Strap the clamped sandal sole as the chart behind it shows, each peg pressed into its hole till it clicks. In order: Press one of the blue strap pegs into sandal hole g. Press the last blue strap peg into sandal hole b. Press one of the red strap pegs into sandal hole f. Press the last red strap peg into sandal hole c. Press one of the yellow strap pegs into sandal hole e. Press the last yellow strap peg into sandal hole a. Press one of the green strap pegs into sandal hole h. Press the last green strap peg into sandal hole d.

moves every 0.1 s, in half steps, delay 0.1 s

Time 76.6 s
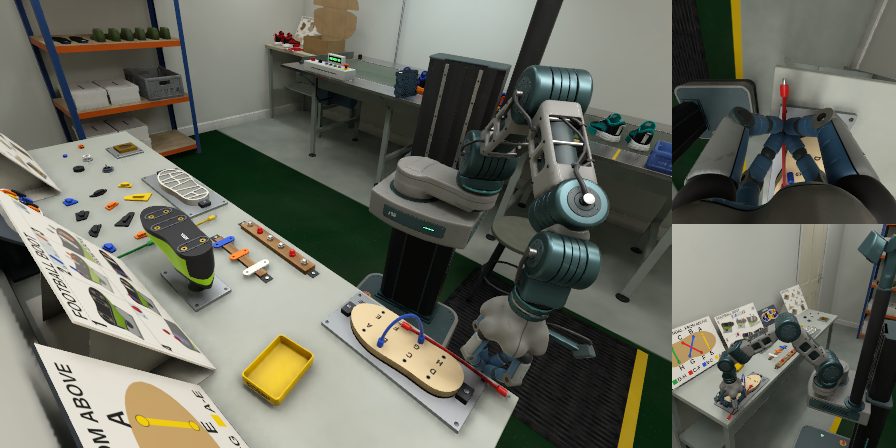C534 R579639348494600504402495481009t500485654i513500653m500513653r488500654e594533408

R501518501499500499500t500505498i493500497m500493497r507500497
R500520503t500496502i506500503m500506503r495500503
R502518504t500497502i503500502m500503502r497500502
R503516503t500495502i507500503m500507503r493500503
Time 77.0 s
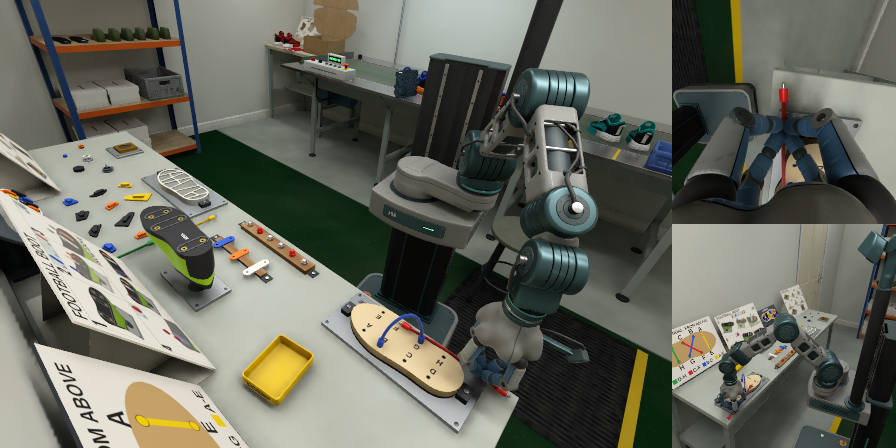C534 R579643348496600503402496481010t500484655i513500654m500513654r488500654e593535406

Rt500499501i504500502m500503502r495500502
R500504503i503500502
Rr496500501
Rt500504500i496500500m500496500r504500500
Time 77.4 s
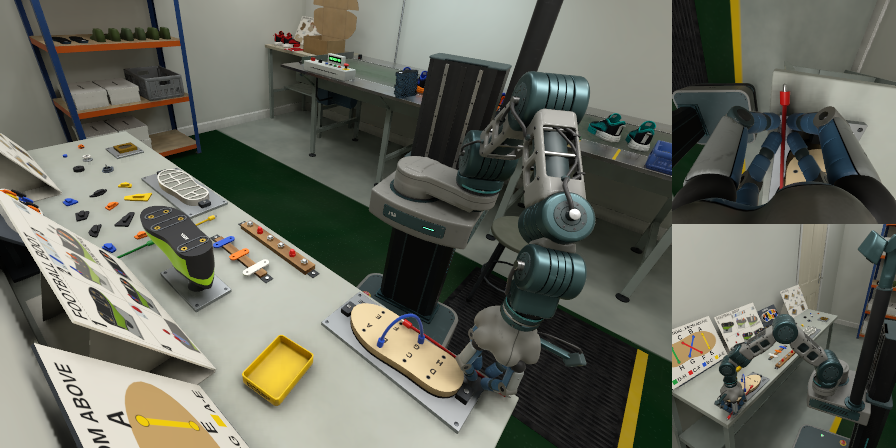C534 R580645348496600503402496481020t500480657i519500657m500519657r482500657e593535406

Rt500505500m500495500r505500500
Rt500505500i495500500m500495500
Rt500502499i497500499m500497499r503500499
Rt500505498i492500497m500491496r509500496
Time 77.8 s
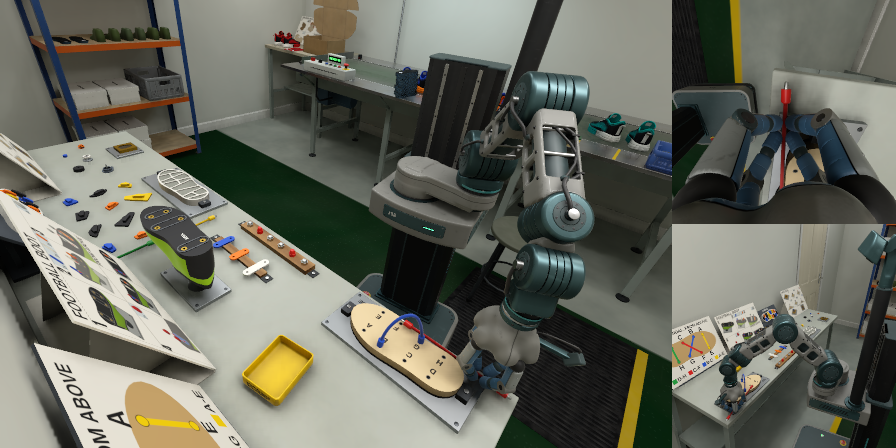C534 R579645348496600503402496481013t500484657i516500657m500516658r484500658e593535406

Ri492500496
Rt500505498i491500496m500490495r510500495
Rt500503498i494500497m500492496r507500496
Rt500502499i495500498m500494497r506500497
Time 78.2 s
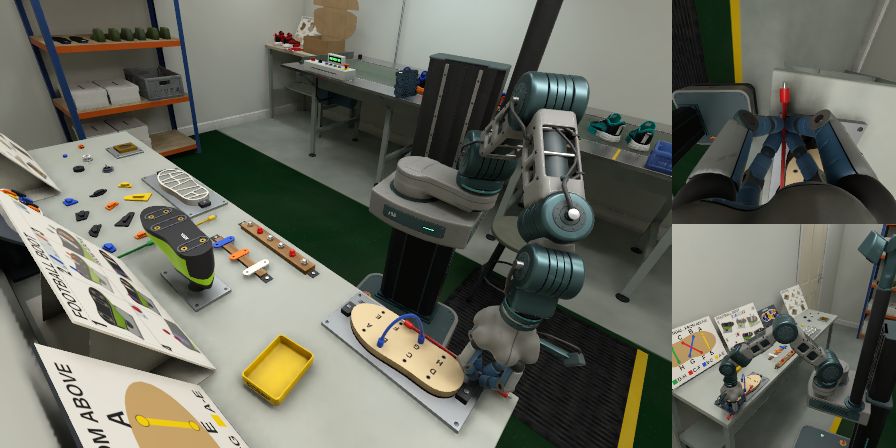C534 R579645348496600503402496481009t500487657i514500657m500515657r485500658e593535406

hold
hold
R501488501
R501476501
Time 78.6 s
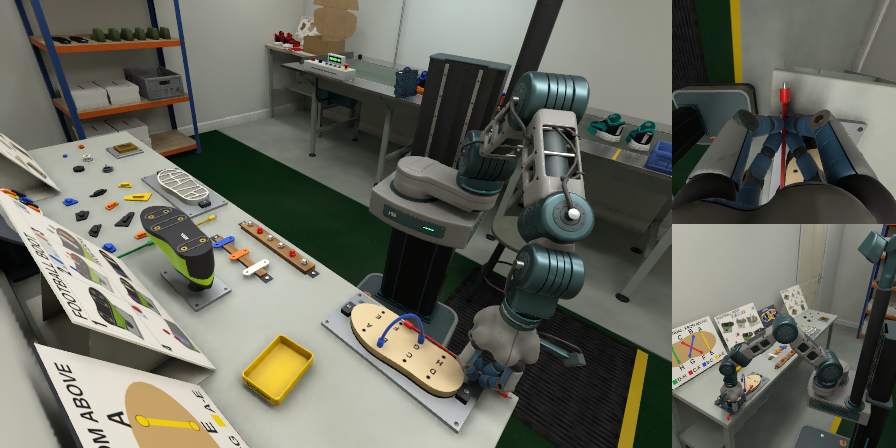C534 R579645348496600503402496481009t500487657i514500657m500515657r485500657e593535406

R500462503
R500450503501500501500
R499438501
R494430500502500504500m500493497r507500497
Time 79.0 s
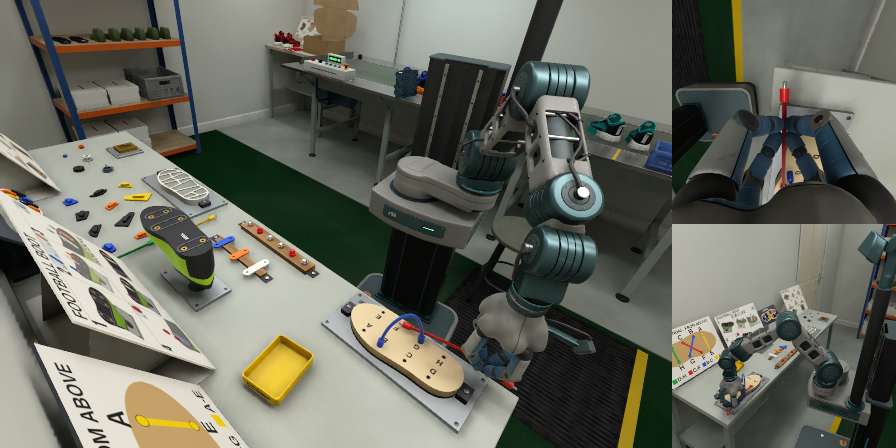C534 R579637348495600503402496481009t500487657i514500657m500515657r485500657e594532409

R484428499502506504500t500503499i493500497m500492497r508500497
R474432495503512503500t500504498i492500496m500491496r509500496e484504488
R457450488501522501500t500505498i491500496m500489495r510500495
R444470484500530500500t500506497i489500495m500488494r512500494
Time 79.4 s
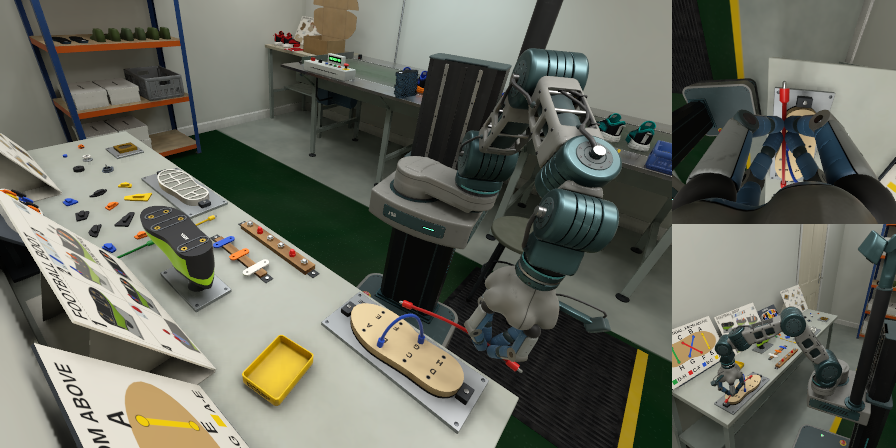C534 R575620347493600504401494487009t500487657i514500657m500515658r485500658e594528413

R436484484500534500500t500505498i491500496m500489495r511500495
R436490484499534499500t500502499i495500497m500493497r507500497
R437494483499534499500m500494497r506500497
R436496484499534499500i496500498
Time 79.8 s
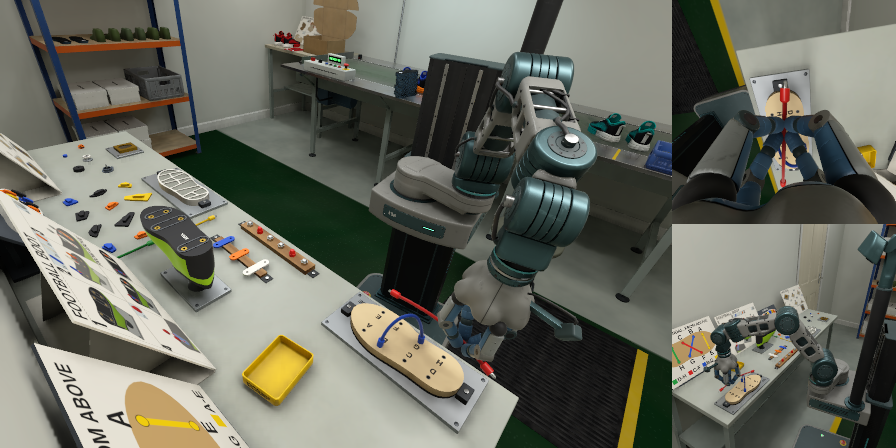C534 R561616343495600505401495512008t500488656i514500657m500515658r485500658e587529409

R436498484499534499500r505500497
R437500485497534500500i495500498r506500497
R439504484497532500500
R439506484496532499500t500503499i493500497m500492497r508500497
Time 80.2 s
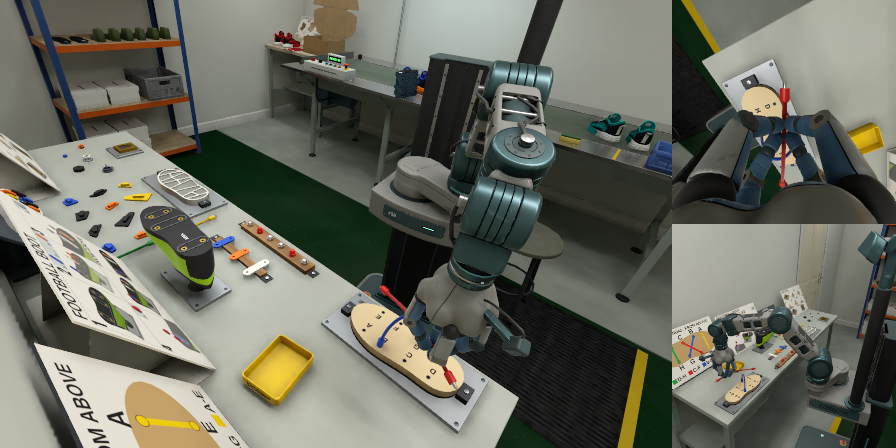C534 R547616339497600505407496537008t500488656i514500657m500515658r485500658e578532404

R440510485496534499500t500501500i495500498m500494498r506500498
R439512487494534500500t500502499i494500497m500493497r507500497
R440516485496534502500t500503499i493500497m500492496r508500496
R440520485494534500500
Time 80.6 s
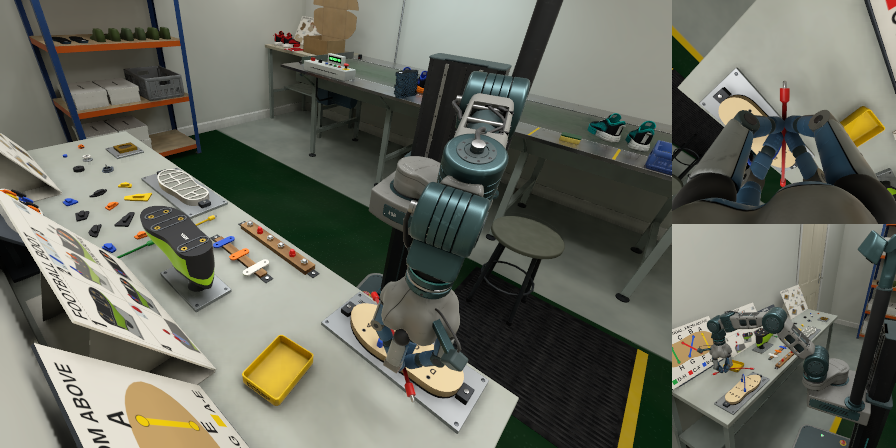C534 R533618335499600503419497559008t500488657i514500657m500515658r485500658e568536400

R440524485494534500500
R441524487494534500500i494500497m500493497
R443526485494532500500t500502499i495500498m500494497r506500497
R441528487493532502500t500501500i496500499m500495498r505500498e445556468
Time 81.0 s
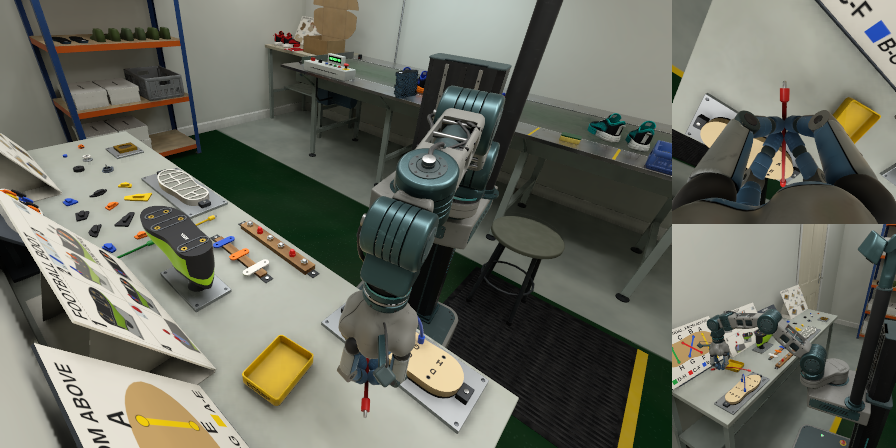C534 R520623331499600500437500578007t500488657i514500657m500515658r485500658e559542396

R440530488493534502500i497500499m500496498e442556468
R444530487494532500500r504500499
R450536489494524500500
R460542493496516502500m500496499
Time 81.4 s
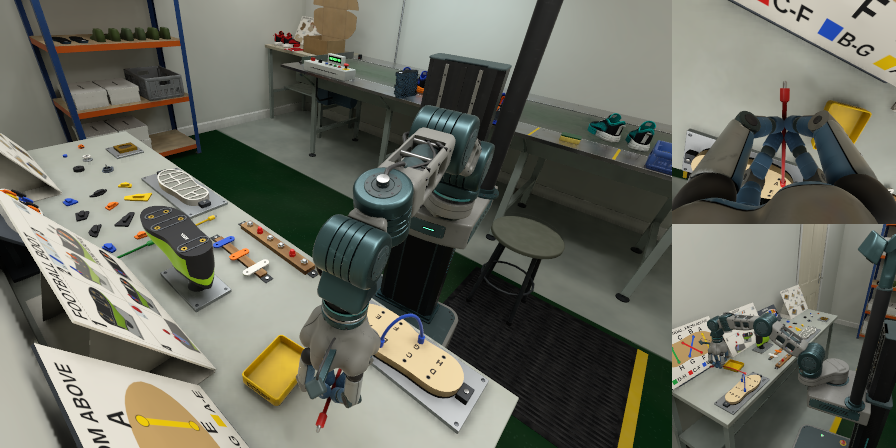C534 R507629327499600497457502590008t500488657i514500658m500515658r485500658e549549393

R474540495497510500500
R483534498
R492520503
hold
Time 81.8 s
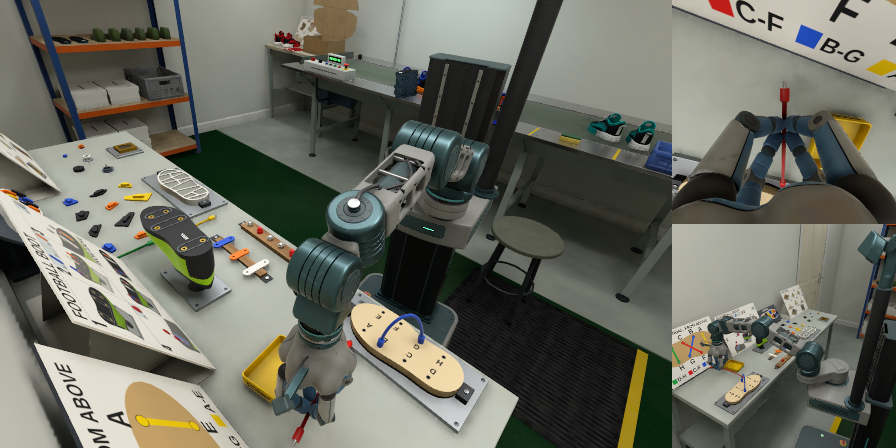C534 R501637326499600496463503593008t500488657i514500658m500515659r485500659e543555391

R506500505499500501500
Rr504500498
Ri498500499
hold
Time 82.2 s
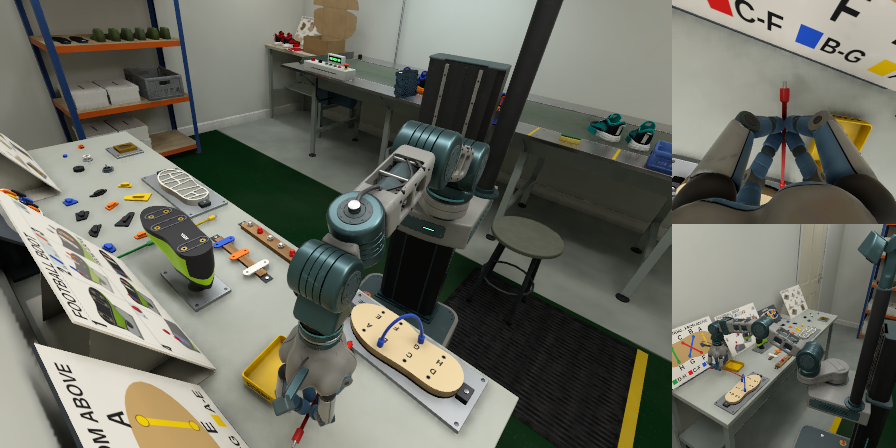C534 R501637326498600495463504593008t500488657i514500658m500515659r485500659e543555391

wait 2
R500500506501504499500
R500500506503506500500
R499500507504508498500
R500500508504510498500
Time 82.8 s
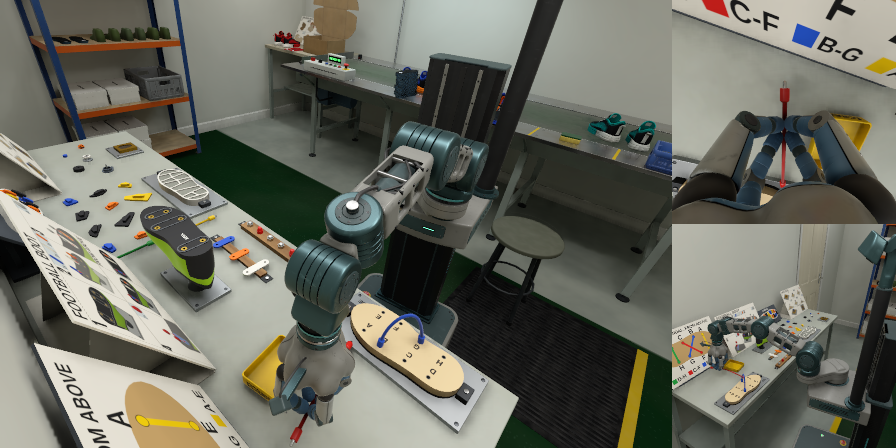C534 R501637326498600496465503594008t500488657i514500658m500515659r485500659e543556390

R499502510504512498500
R500506508504510498500
R500516506501506499500
R499530504501504499500
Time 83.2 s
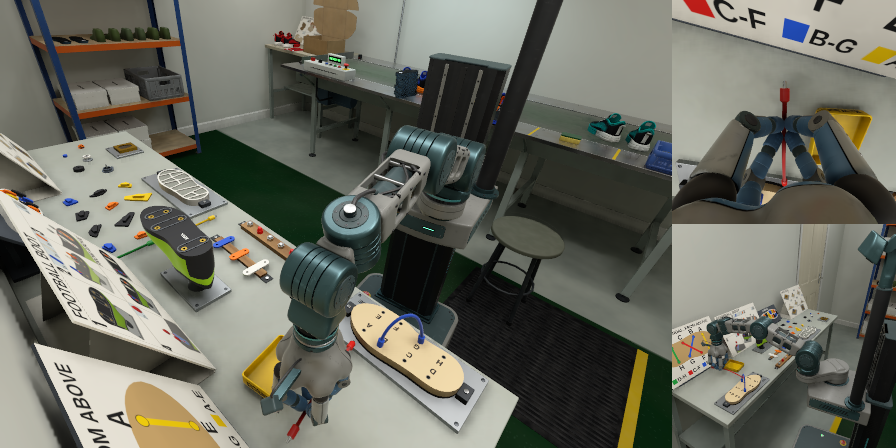C534 R500637327500600500472500596008t500488657i514500658m500515659r485500659e541557389

R500536503
R501536501
R503530503499500501500
R503522506t500500499m500497498
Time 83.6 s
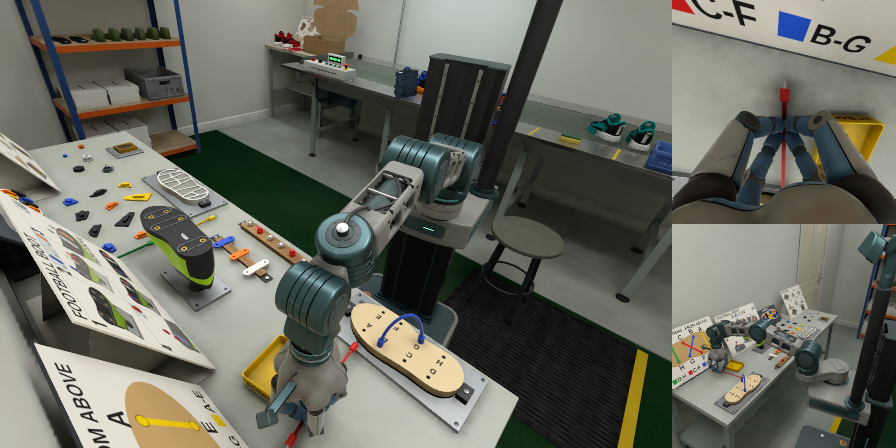C534 R499644326500600501474499597008t500488657i514500658m500515659r485500659e539561388

R503510506t500498500i500500499m500499498r501500498
Rt500494501i504500500m500503499r498500499
Rt500492501i507500500m500505499r495500499
R505502507t500492501m500505500
